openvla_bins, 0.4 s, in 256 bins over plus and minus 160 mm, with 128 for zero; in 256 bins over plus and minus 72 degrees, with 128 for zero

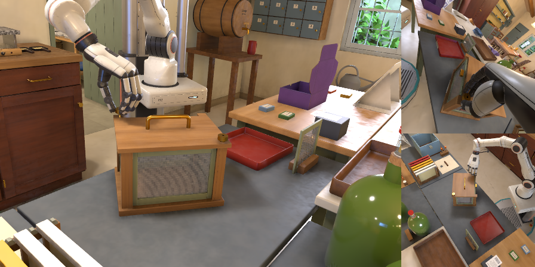R -246 -82 1010, -6 92 38, 100 4 6, 18, tips 20 46 176, 30 85 178, 6 86 178, -18 81 173, -39 83 155. Base. Camera 1282, 8 -92 -38

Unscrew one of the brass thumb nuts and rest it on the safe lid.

129 121 124 128 133 130 6 129 129 128 128 128 128 128 128 128 128 128 128 128 128 128 128 128 128
